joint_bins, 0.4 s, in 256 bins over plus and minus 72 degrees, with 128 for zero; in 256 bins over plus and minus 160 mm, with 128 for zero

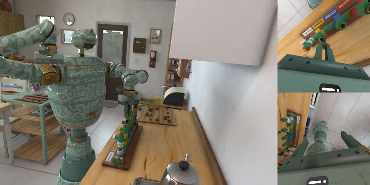R joints 151 75 -102 127 -115 153 -156, 251 -332 442, 0 0 -100, -50 -87 0, 110. L joints 91 10 -84 86 127 -117 -87, 450 -7 235, 0 0 -100, 37 93 0, 11. Torso joints 446. Base. Camera 999 -735 619, -53 80 -26, 82 57 8

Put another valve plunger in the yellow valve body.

128 128 128 128 128 128 127 255 127 126 128 127 127 128 128 1 128 128 128 128
